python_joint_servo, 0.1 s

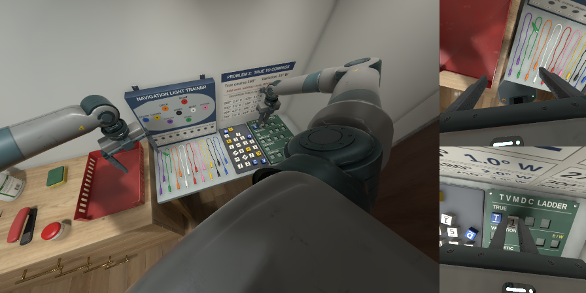R joints 56 83 -90 79 91 -52 20, 434 -728 54, 6 -3 -100, -42 -91 0, 25. L joints 86 14 -95 98 -95 84 -95, 559 -21 222, 0 0 -100, 0 -100 0, 128. Torso joints 857. Base. Camera 109 -53 752, 43 -39 -81, -67 -74 0
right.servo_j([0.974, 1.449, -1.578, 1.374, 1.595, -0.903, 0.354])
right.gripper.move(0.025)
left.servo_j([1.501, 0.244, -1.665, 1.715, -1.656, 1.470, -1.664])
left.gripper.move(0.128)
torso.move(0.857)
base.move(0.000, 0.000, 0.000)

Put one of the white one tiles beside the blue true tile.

right.servo_j([0.963, 1.442, -1.582, 1.365, 1.595, -0.889, 0.352])
right.gripper.move(0.000)
left.servo_j([1.501, 0.244, -1.665, 1.716, -1.656, 1.470, -1.663])
